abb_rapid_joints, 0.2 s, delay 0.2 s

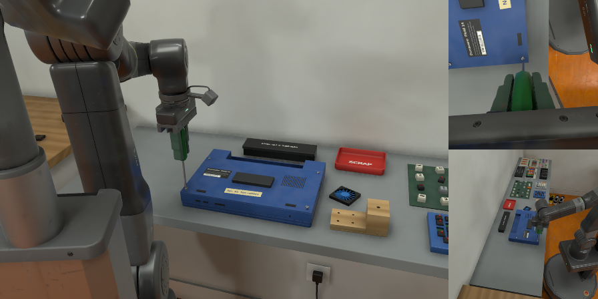R joints 0 6 100 0 75 110, 386 -63 970, 0 0 -100, -94 33 0, 24. Torso joints 326. Base. Camera -486 -192 1438, 88 3 -47, 0 -100 -5
MoveAbsJ [-0.4,5.8,99.8,-0.1,74.6,109.6], vmax, fine, tool0;
g_MoveTo 23.9;
Set_torso [325.8];
Set_base [0.0,0.0,0.0];

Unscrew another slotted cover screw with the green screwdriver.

MoveAbsJ [-0.3,6.1,100.0,-0.3,74.0,104.0], vmax, fine, tool0;
g_MoveTo 0.0;
Set_base [0.1,0.2,0.0];
